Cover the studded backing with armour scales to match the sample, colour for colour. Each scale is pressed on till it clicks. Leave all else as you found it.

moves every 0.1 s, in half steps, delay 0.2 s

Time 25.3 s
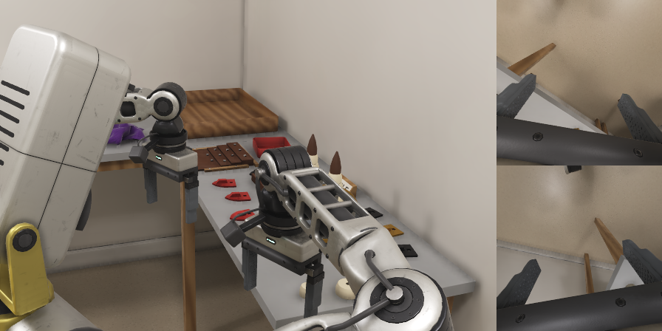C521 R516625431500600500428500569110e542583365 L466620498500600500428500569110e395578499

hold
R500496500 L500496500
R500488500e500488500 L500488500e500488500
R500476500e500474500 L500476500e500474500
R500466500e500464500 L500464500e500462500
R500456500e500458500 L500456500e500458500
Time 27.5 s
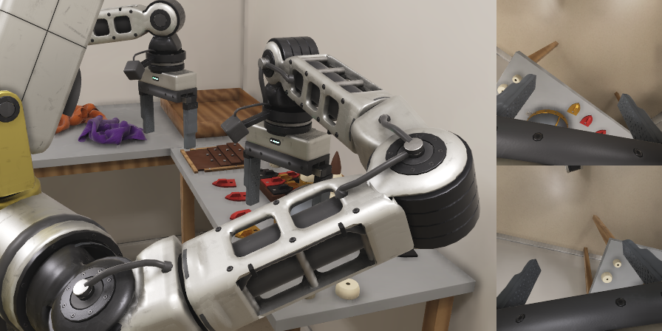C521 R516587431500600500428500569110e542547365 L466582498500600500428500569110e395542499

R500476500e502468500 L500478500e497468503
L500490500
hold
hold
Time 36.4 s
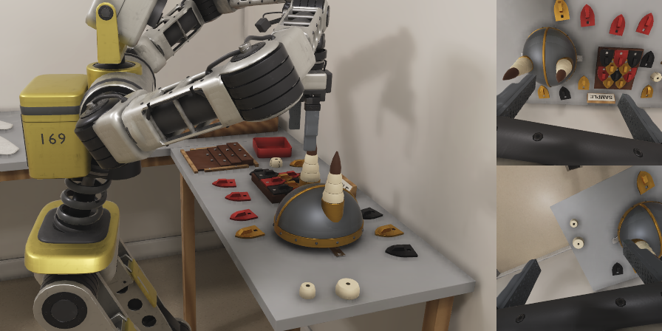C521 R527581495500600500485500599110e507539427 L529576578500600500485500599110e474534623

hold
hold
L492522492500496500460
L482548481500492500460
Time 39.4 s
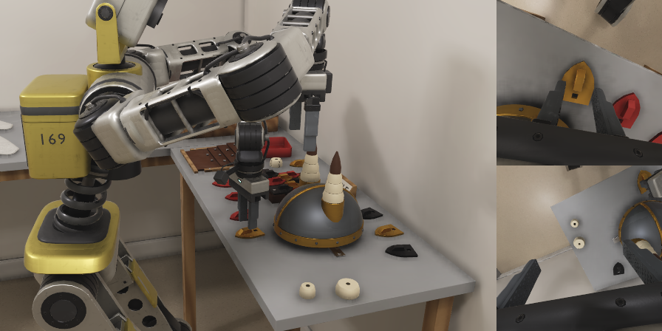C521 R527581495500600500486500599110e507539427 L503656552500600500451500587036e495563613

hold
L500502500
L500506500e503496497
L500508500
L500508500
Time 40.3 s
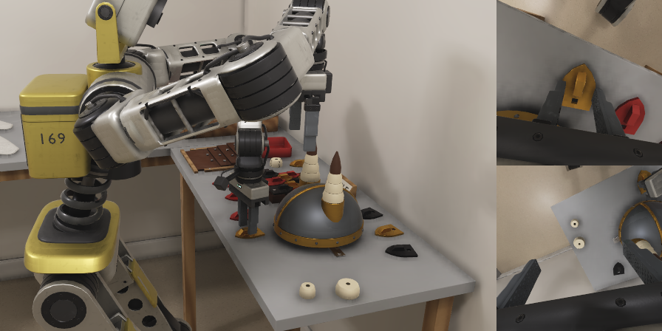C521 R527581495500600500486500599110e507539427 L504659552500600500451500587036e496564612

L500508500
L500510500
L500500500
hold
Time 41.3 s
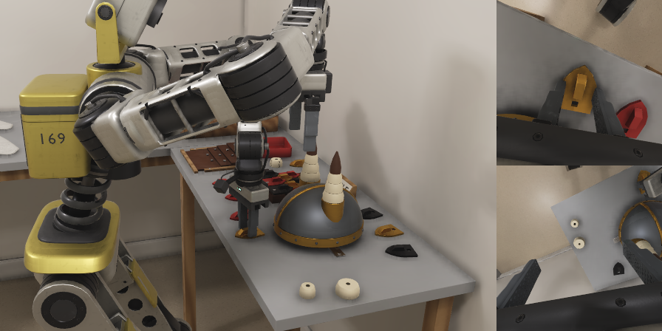C521 R527581495500600500486500599110e507539427 L504660552500600500451500587036e496565612

hold
L500500500498500500500
hold
hold
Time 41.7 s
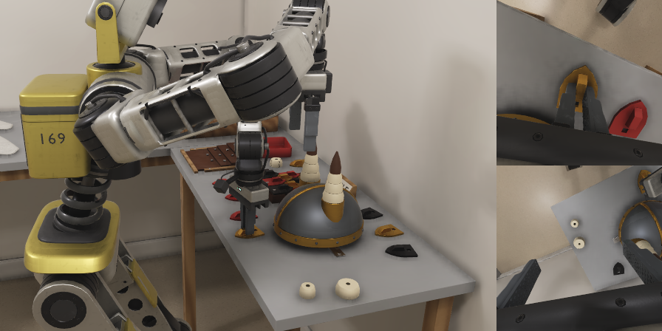C521 R527581495500600500486500599110e507539427 L504660552500600500451500587011e496565612

L500474500
L499448506
L494432527500502500500
L486432552
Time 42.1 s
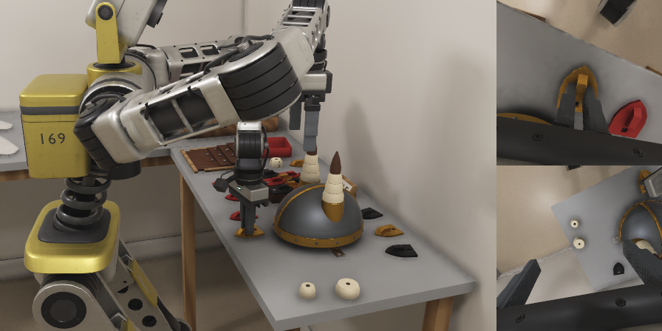C521 R527581495500600500486500599110e507539427 L504658552500600499451501587011e495564613

L480450578500504502500
L474474595e406504589
L473492602502504500500e391534590
L472500604502504500500e379546581
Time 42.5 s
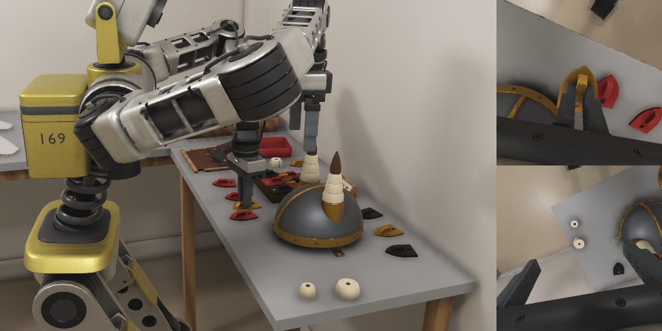C521 R527581495500600500486500599110e507539427 L501645562500600499452501588011e484556625

L472502604502504500500e372540567
L474502607500504500500
L474502605500506500500
L474502605
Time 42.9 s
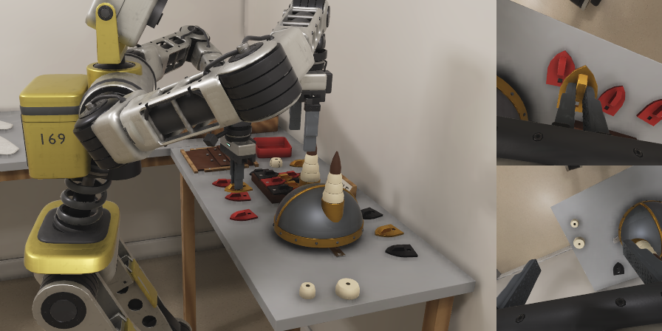C521 R527581495500600500486500599110e507539427 L495644585500600499455501589011e459564642

L472500604502504502500
L472500606502504502500
L474500605502504500500
L474502605500504500500
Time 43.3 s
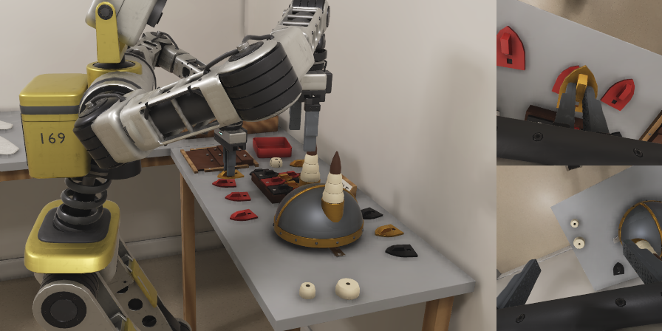C521 R527581495500600500486500599110e507539427 L489644607499600499458501591011e432569647

L474500605500506500500
L472500604502506500500
L472500604502504502500
L472502604502504502500e471508491
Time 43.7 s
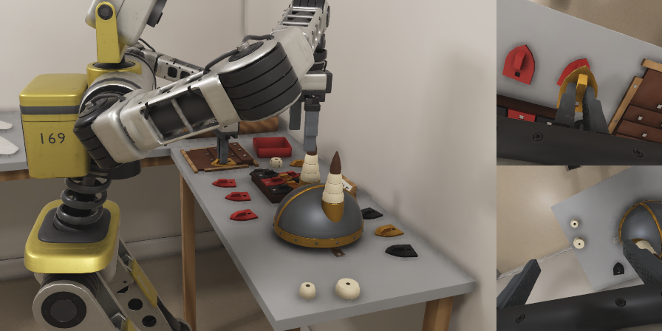C521 R527581495500600500486500599110e507539427 L484644630499600498461501592011e415573645

L474502605500506500500e481508494
L475504601e491506496
L477512593502504500500e502500500
L480524580e513496505
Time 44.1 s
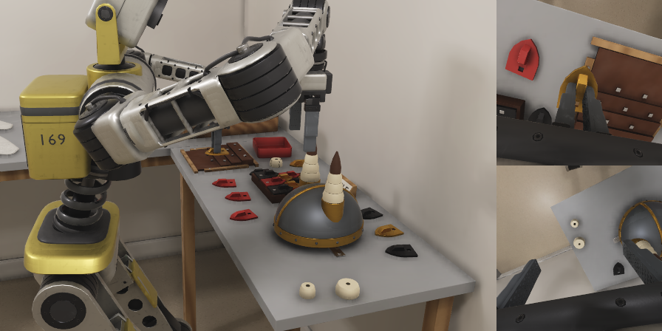C521 R527581495500600500486500599110e507539427 L478645652498600498464501593011e409575643

L487534557502504500500e517496506
L492538535e517498506
L496532516e510502502
L499522506e506502501
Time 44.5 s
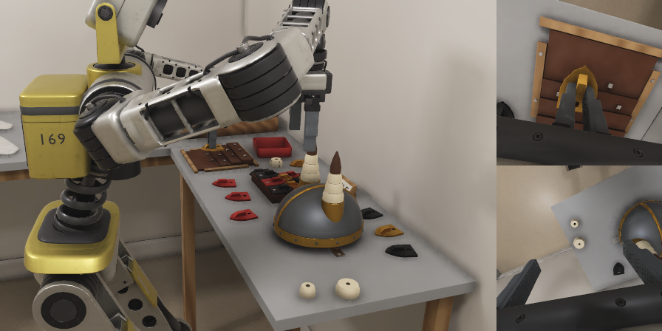C521 R527581495500600500486500599110e507539427 L474649669498600499466501594011e410574644

L500510500
hold
hold
hold
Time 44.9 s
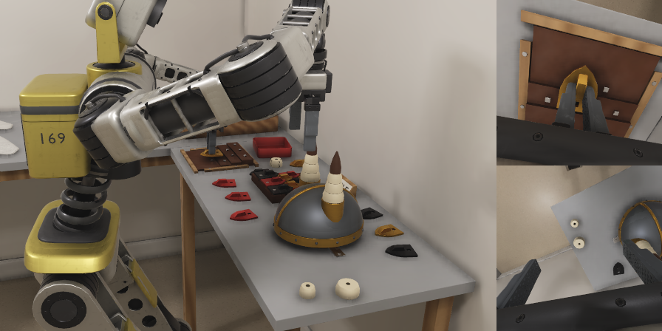C521 R527581495500600500486500599110e507539427 L473654672498600499467500594011e412575644

L489504485
L478508472
L477510474
L485510484
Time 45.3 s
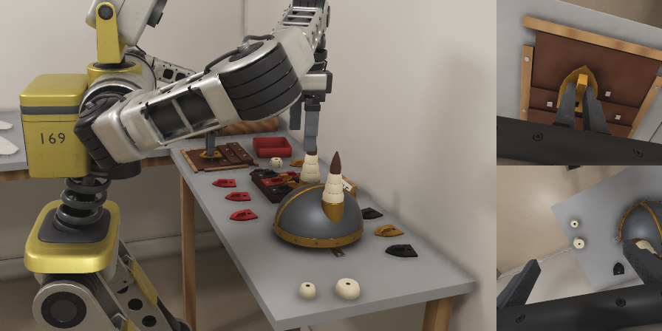C521 R527581495500600500486500599110e507539427 L471655669498600499467500594011e411575644

L494510492
L498510498
L500510500
L500514500
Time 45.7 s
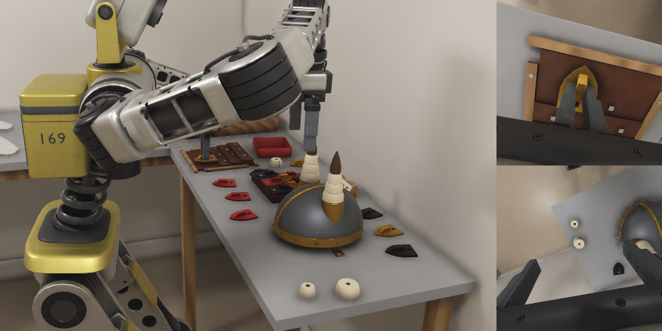C521 R527581495500600500486500599110e507539427 L469657666498600499467500594011e407575642

L498518500
L494522499
L492532498
L490538498
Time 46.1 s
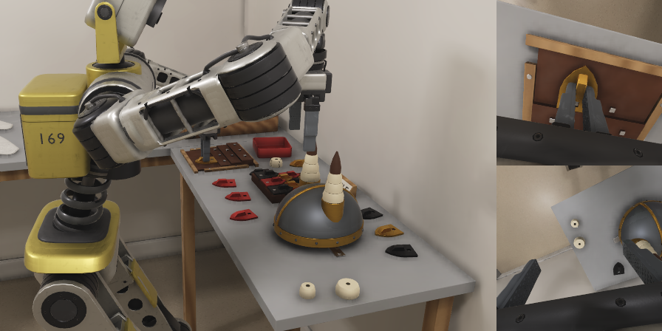C521 R527581494500600500486500599110e507539427 L469658666500600500467500594011e408575643

L490538500
hold
hold
hold
L494520499
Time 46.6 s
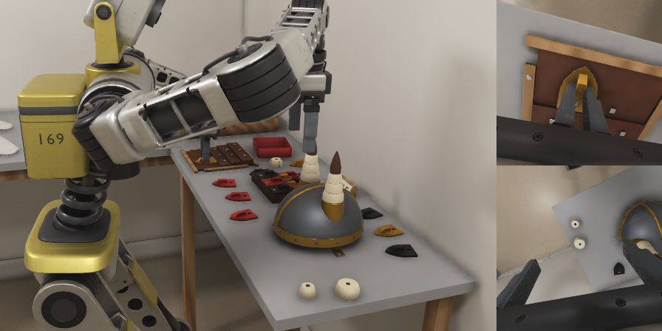C521 R527581494500600500486500599110e507539427 L469659666500600500467500594011e408575643

L498504500497500505525
L500500500
hold
hold
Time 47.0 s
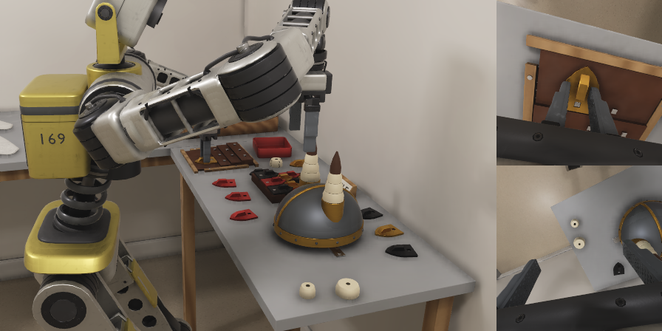C521 R527581495500600500486500599110e507539427 L469659666499600499467501594036e408575642

L500500500500500500500
hold
hold
L500476500
L507450495
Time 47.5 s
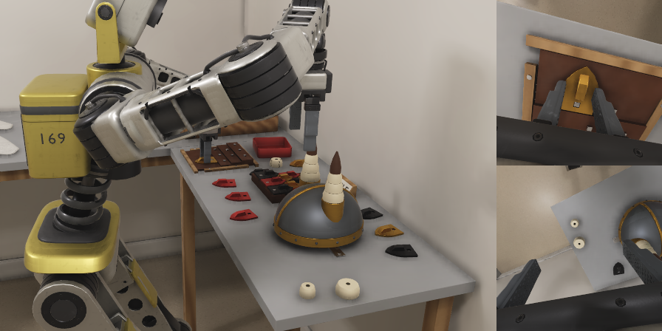C521 R527581495500600500486500599110e507539427 L469658666498600499466500594036e408575643

L527436480
L552440462
L571458448
L582480439
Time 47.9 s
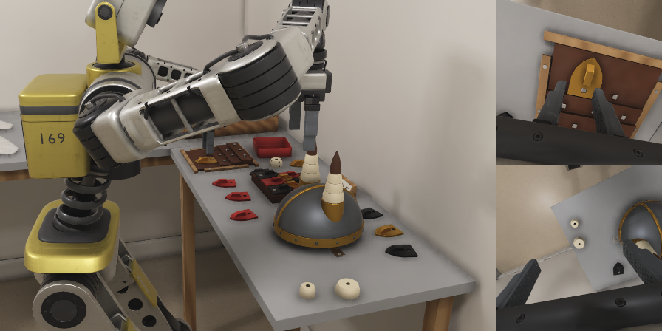C521 R527581495500600500486500599110e507539427 L473648664498600499466500594036e407575642

L586494436
L589500434
L589502434
L588500436500500498500
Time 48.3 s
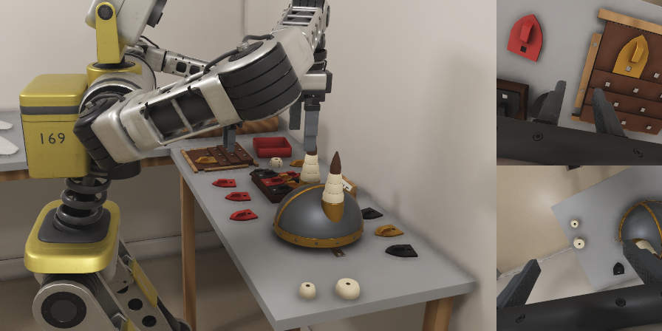C521 R527581495500600500486500599110e507539427 L490644651498600499466500594036e419572646

L586500436
L587500434e594484491
L586500436e596480483
L588502436
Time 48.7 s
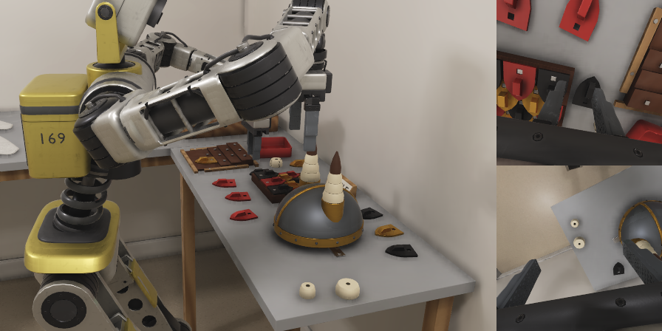C521 R527581495500600500486500599110e507539427 L509644636498600499466500594036e439569647

L588502436500500498500
L588504436
L586506436
L586508436
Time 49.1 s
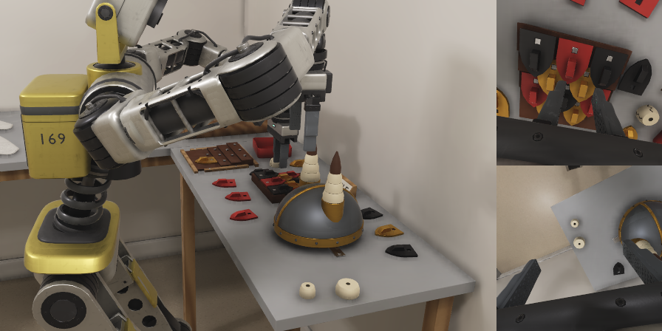C521 R527581495500600500486500599110e507539427 L528644622499600499466500594036e460566642

L586508436500500498500
L586508437
L577508442
L567508450e557510437
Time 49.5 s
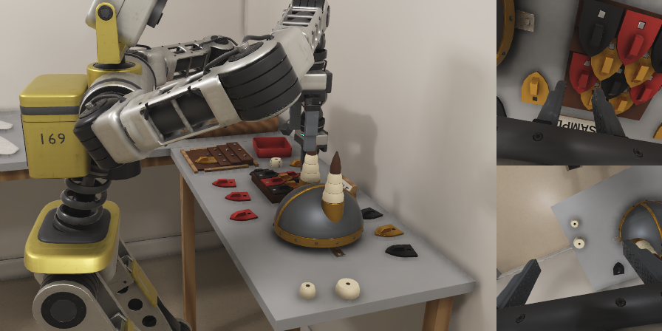C521 R527581495500600500486500599110e507539427 L546646608499600500466500594036e479568631

L552506462
L536504475
L517502487
hold
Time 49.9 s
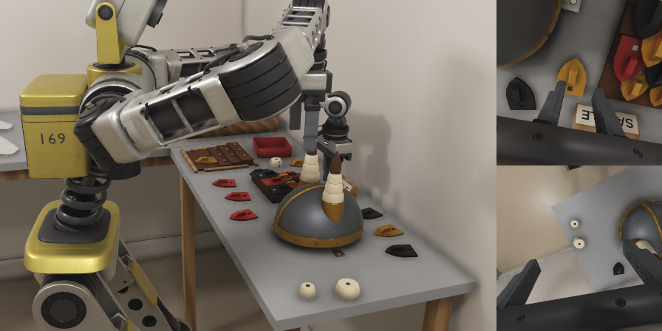C521 R527581495500600500486500599110e507539427 L560648599499600500466500594036e493571617

hold
hold
hold
L502522498500498498500
L502544498500496498500
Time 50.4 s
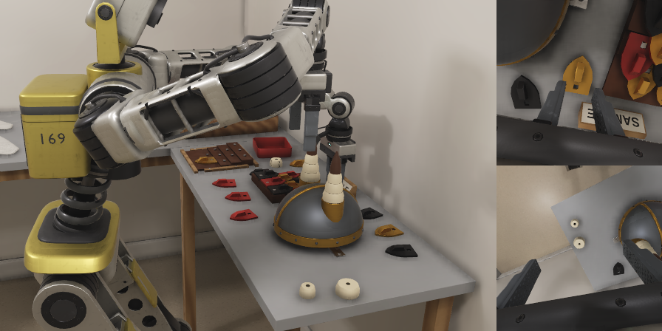C521 R527581495500600500486500599110e507539427 L561648598500600500466500594036e494572615

L500552498
L502546500
L500534500
L500522500
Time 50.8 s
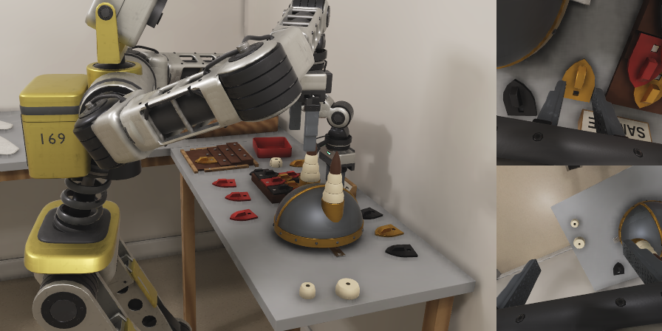C521 R527581495500600500486500599110e507539427 L561655597500600500464500593036e495576613

hold
L500504500
hold
L500500500500500500464
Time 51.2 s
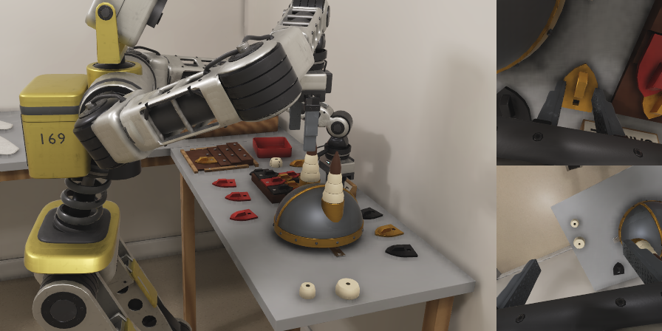C521 R527581495500600500486500599110e507539427 L561660597500600500465500594036e495579612

hold
hold
hold
hold
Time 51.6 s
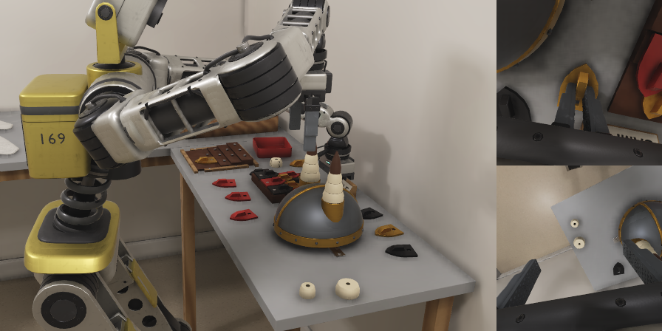C521 R527581495500600500486500599110e507539427 L561660597500600500465500594011e495579612

hold
L500474500
L495448503e494464517
L477430519e479452540
L454430539e457452562
L434450557e436462574
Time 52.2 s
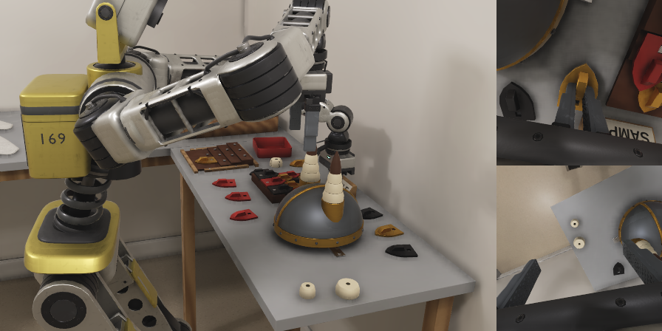C521 R527581495500600500486500599110e507539427 L561655597501600500465500594011e495575614

L421476568e426474573
L414494573
L416498573500502502500
L414500573
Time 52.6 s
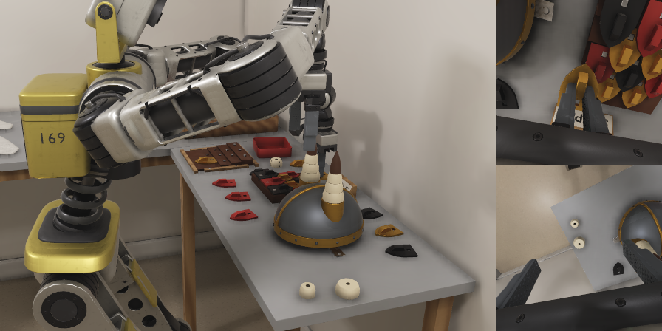C521 R527581495500600500486500599110e507539427 L548644609501600500465500593011e482567629

L414502573
L416500571500500502500
L416500573
L414502573
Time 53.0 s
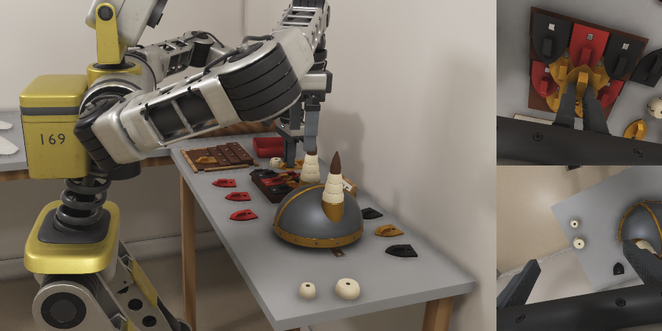C521 R527581495500600500486500599110e507539427 L530644624501600500465500594011e463567641

L414502573
L416500571
L416500571500502502500
L416500573
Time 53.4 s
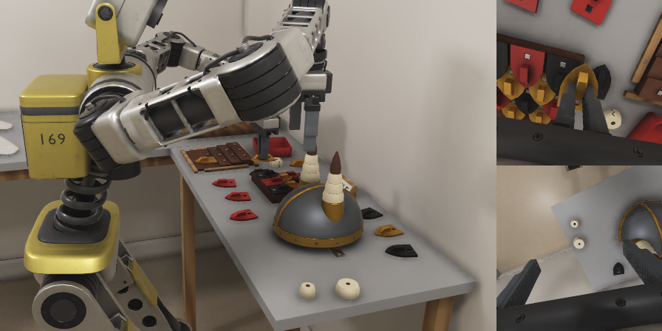C521 R527581495500600500486500599110e507539427 L511644640500600499465501594011e442569646

L413500575
L414500573
L414500571
L414504571e442516485
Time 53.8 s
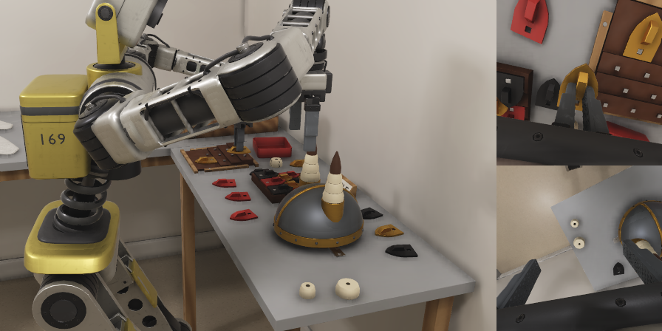C521 R527581495500600500486500599110e507539427 L493644656499600499466501594011e424571647

L416508571500500502500e448520484
L426518565e462510487
L437528553e479502493
L459540536e491502496
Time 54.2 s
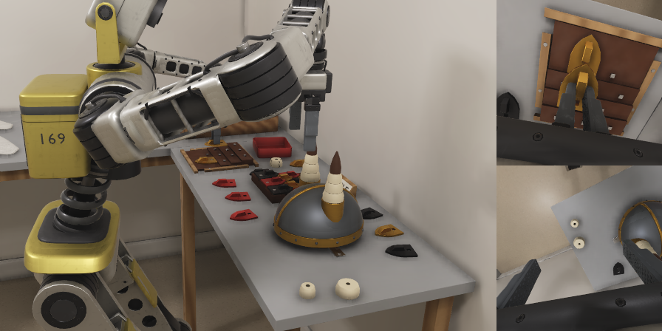C521 R527581495500600500486500599110e507539427 L475645671499600499466501594011e411574644

L480546518
L494538507
L498524502
L500510500
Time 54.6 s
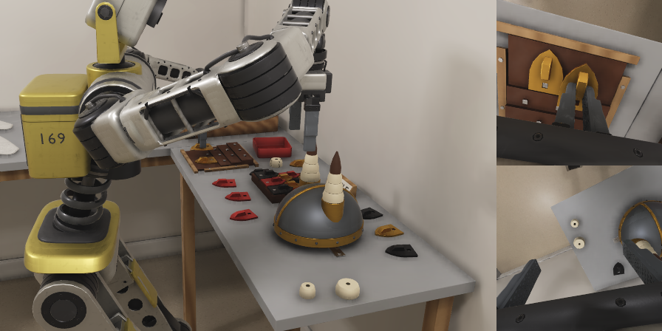C521 R527581495500600500486500599110e507539427 L465653679499600499466501594011e408575643

hold
hold
L500504500
L500510502
